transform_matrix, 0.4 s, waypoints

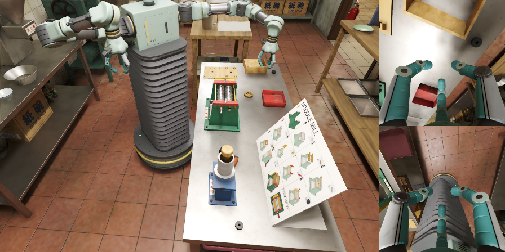R 347 -326 313, 0 0 -100, -98 -22 0, 42, tips 0 -29 146, 25 15 147, -25 15 146. L 481 536 107, 3 -3 -100, -25 97 -3, 44, tips 0 30 147, 26 -15 147, -26 -15 147. Base. Camera 1319 -596 853, -61 39 -69, 56 83 -3
right matrix: 0.220 -0.975 0.001 0.347 -0.975 -0.220 0.002 -0.326 -0.002 -0.001 -1.000 0.313; gripper: 0.042; thumb: 0.000 -0.029 0.146; index: 0.025 0.015 0.147; middle: -0.025 0.015 0.146
left matrix: -0.968 -0.249 0.027 0.481 -0.250 0.968 -0.027 0.536 -0.019 -0.033 -0.999 0.107; gripper: 0.044; thumb: 0.000 0.030 0.147; index: 0.026 -0.015 0.147; middle: -0.026 -0.015 0.147
base: 0.000 0.000 0.000

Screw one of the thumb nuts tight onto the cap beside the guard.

right matrix: 0.220 -0.975 0.001 0.347 -0.975 -0.220 0.001 -0.326 -0.001 -0.001 -1.000 0.312; thumb: 0.000 -0.030 0.146
left matrix: -0.577 -0.817 0.002 0.468 -0.817 0.577 -0.002 0.632 0.000 -0.003 -1.000 0.074; thumb: 0.000 0.030 0.146; middle: -0.026 -0.016 0.147
